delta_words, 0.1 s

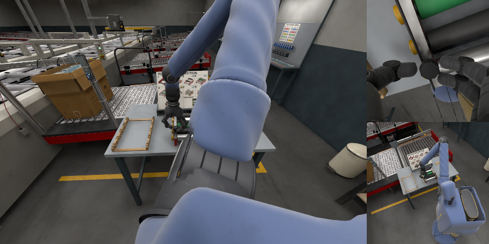R -55 553 658, 1 100 -1, 94 -1 -35, 33, tips 0 -28 158, 15 27 160, -15 27 160. Base. Head -74 37. Camera 651, 0 60 80, 100 0 0

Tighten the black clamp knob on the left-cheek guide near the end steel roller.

R near 1 ccw 24 open 1t500500500i500500500m500500500 E500500
